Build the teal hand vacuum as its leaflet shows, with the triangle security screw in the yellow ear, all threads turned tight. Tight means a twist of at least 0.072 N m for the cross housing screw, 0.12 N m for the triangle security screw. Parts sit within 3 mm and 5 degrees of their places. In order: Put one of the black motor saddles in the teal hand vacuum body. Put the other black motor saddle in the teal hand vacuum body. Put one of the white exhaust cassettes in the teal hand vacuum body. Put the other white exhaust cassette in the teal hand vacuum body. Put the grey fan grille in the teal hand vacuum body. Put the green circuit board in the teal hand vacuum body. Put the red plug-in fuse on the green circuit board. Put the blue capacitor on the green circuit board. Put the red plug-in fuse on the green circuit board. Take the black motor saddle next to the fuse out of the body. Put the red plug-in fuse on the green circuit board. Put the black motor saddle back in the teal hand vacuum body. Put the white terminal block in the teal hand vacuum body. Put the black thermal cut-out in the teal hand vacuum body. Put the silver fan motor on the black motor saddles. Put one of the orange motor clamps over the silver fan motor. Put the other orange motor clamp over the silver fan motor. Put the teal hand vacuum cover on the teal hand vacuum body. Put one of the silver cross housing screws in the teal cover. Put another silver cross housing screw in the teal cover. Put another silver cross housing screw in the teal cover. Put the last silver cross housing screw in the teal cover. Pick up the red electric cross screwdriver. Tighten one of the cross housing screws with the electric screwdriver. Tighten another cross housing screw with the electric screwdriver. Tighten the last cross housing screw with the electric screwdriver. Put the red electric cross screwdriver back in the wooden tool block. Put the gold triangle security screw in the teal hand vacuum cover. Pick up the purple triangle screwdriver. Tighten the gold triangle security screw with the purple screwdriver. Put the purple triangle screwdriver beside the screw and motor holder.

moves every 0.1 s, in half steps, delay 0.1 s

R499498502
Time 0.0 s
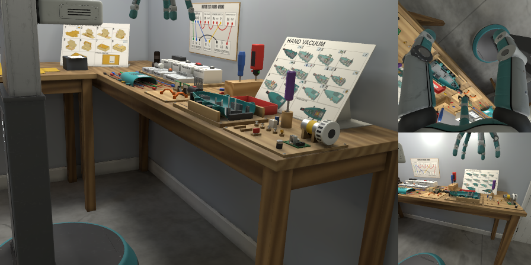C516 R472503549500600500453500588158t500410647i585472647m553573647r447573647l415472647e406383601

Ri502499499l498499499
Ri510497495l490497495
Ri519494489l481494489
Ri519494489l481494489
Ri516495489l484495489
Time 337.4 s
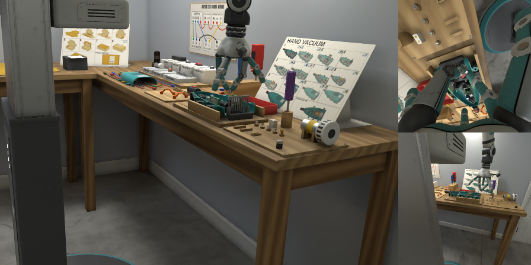C516 R527554564497600506434493575075t500491647i610464630m506507648r431595629l390464630e478404557

R523520451499534502500
R524524454499534502500
R527528456501534503500
R531534461501534503500
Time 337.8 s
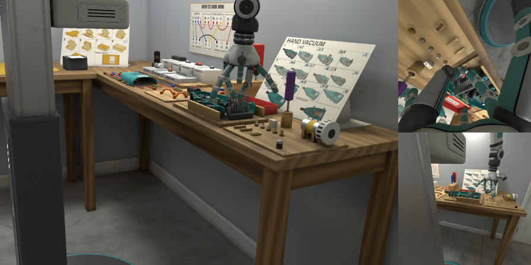C516 R532559554496600508456492590075t500491647i610464630m506507648r431595629l390464630e484410551

R538540469500534504500
R539544479500532504500
R537542490499526502500
R531536500500520500500
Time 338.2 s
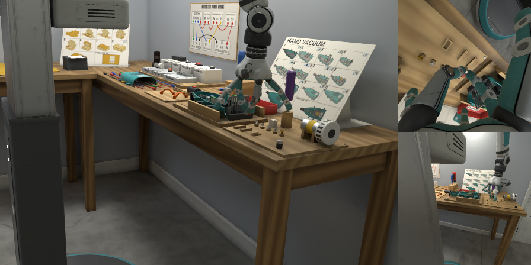C516 R540569548495599509480490597075t500491647i610464630m506507648r431595629l390464630e491420548

R522524506500514500500
R515516507500508500500
R507508504500504500500
hold
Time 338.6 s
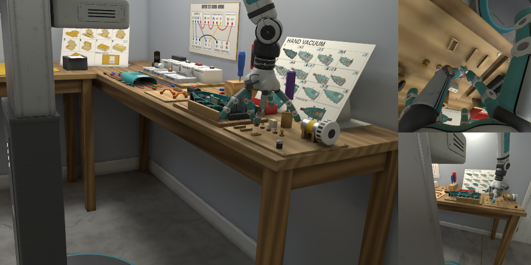C516 R545574549495599509489490599075t500491647i610464630m506507648r431595629l390464630e494425548

hold
hold
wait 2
R497496501
hold
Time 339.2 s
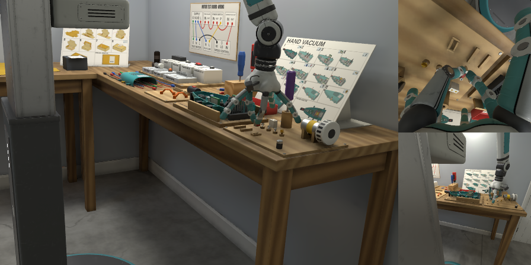C516 R545574549495599509489490599075t500491647i610464630m506507648r431595629l390464630e494425548

hold
hold
R496504500
R493510500
R493510500
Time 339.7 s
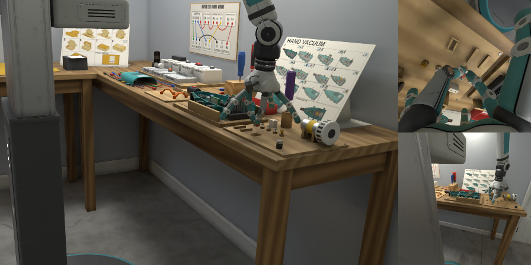C516 R545575549495599509489490599075t500491647i610464630m506507648r431595629l390464630e495426548

R496506500
R497504498
R495502497
R495498497
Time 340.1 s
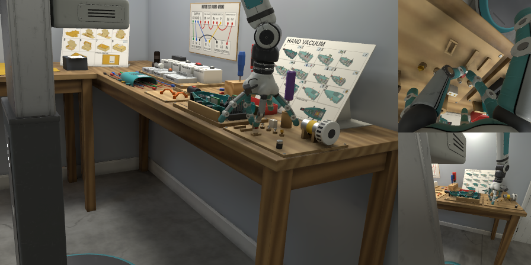C516 R544577549495599509489490599075t500491647i610464630m506507648r431595629l390464630e495426548

R494496499
R492496498
R492496498
R493498496
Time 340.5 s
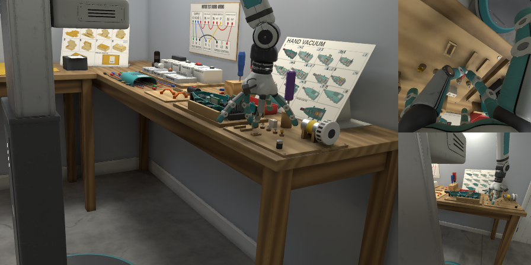C516 R543576549495599509489490599075t500491647i610464630m506507648r431595629l390464630e494426548

R493498496
R492498498
R494498499
R494498499
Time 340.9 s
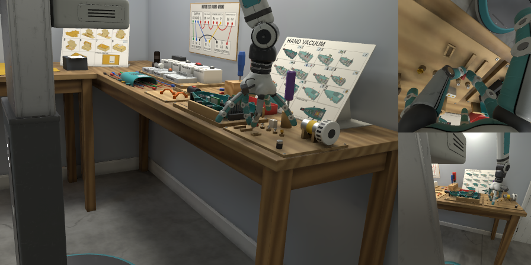C516 R542576548495599509489490599075t500491647i610464630m506507648r431595629l390464630e494425547

R494498499
R493500496
R493500496
R494500499
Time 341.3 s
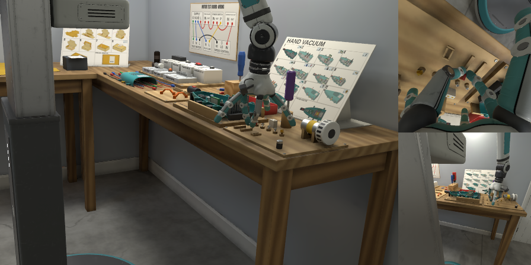C516 R541576547495599509489490599075t500491647i610464630m507507648r431595629l390464630e494425547

R494500499
hold
hold
hold
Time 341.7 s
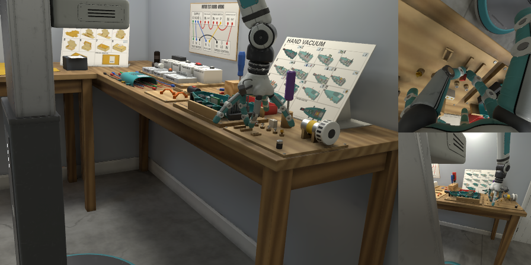C516 R540577547495599509489490599075t500491647i610464630m507507648r431595629l390464630e494425547

R498500499
R497500498
R494502499
R494502499
R494502499
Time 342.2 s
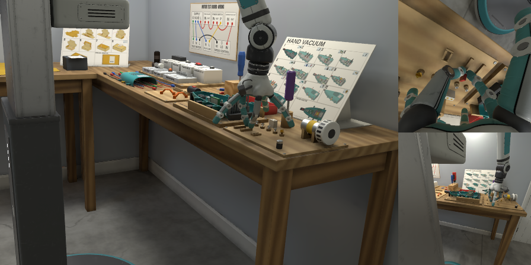C516 R540577547495599509489490599075t500491647i610464630m507507648r431595629l390464630e494425546

hold
R497502498
R497502498
R496502500
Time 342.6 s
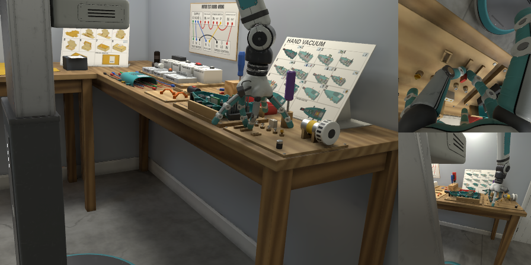C516 R540578547495599509489490599075t500491647i610464630m507507648r431595629l390464630e494426546

R496502500
hold
hold
hold
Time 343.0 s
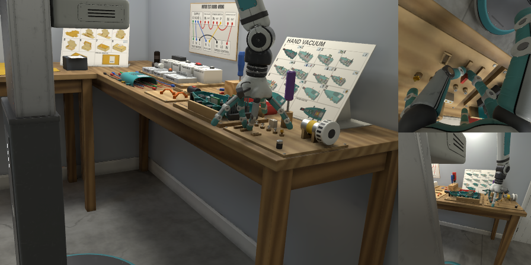C516 R539578546495599509489490599075t500491647i610464630m507507648r431595629l390464630e494426546

hold
R498500499
hold
R497500498
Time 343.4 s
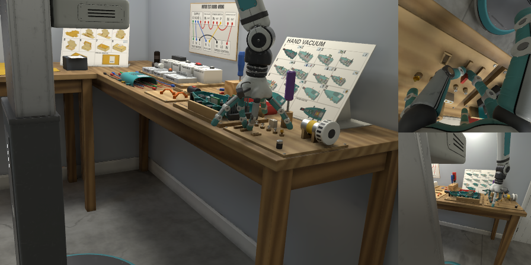C516 R539578546495599509489490599075t500491647i610464630m507507648r431595629l390464630e495426546

hold
hold
hold
Rt500496500m502502500
hold
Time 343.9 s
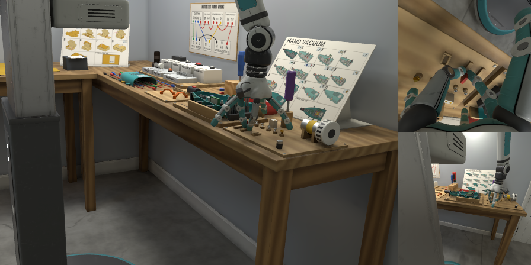C516 R539579546495599509489490599075t500491647i610464630m507507648r431595629l390464630e494426546

Rm502502500
Rt500496500m502502500
Rt500496500m502502501
Rt500496500m501502500
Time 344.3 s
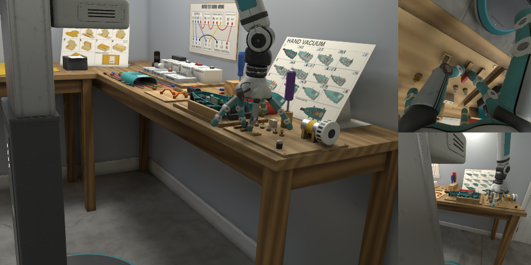C516 R539579546495599509489490599080t500486647i610464630m509510648r431595629l390464630e495426546

Rm501503500
Rt500499500m501503500
Rm501503500
hold
